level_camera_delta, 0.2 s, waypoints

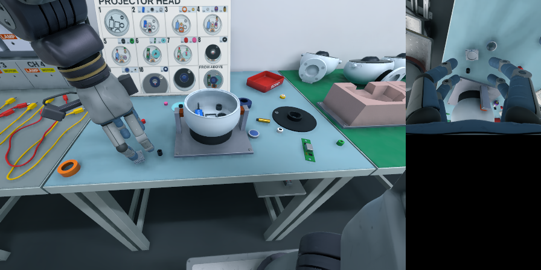R -148 254 256, 16 98 9, -49 0 87, 57, tips 18 -36 147, 18 36 147, -18 36 147, -18 -36 147. Base. Head -4 43. Camera 1071, 0 68 73, 100 0 0

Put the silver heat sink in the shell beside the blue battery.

R500502500500500500501t500500500i500500500m500500500r500500500 B500500500 E499500
